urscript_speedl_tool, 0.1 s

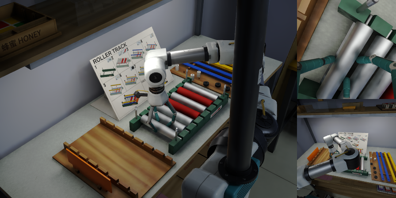R 43 943 1051, 9 99 11, 64 -14 76, 50, tips 0 -34 202, 26 15 200, -26 15 200. Base. Camera 1815, -1 61 79, 100 1 0

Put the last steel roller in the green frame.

speedl(in_tool([0.022, 0.067, -0.190, 0.07, -0.07, -0.01]), a=5)
rq_move(160)
set_thumb([0.000, -0.044, -0.009])
set_index([0.040, 0.031, 0.000])
set_middle([-0.051, 0.022, -0.002])
set_base([0.000, 0.000, 0.00])
